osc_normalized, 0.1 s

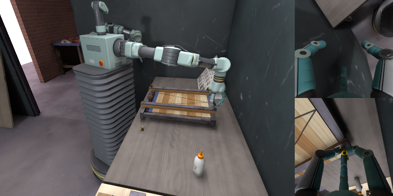R 135 -795 147, 0 0 -100, -62 -79 0, 12, tips 0 -13 146, 14 8 146, -11 7 146. L 547 34 220, 23 -8 -97, -93 -31 -20, 100, tips 0 58 147, 51 -29 146, -50 -29 147. Base. Camera -790 -963 663, 71 51 -48, 57 -82 -3

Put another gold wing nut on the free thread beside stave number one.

[-0.003, 0.002, -0.018, 0.001, 0.000, -0.007, 1.00, 0.000, 0.000, 0.000, 0.000, 0.000, 0.000, 0.000, 0.000, 0.000, 0.000, 0.000, 0.000, 0.000, 0.000, 0.000, -0.41, 0.000, 0.000, 0.000, 0.000, 0.000, 0.000, 0.000, 0.000, 0.000, 0.000, 0.000, 0.000]
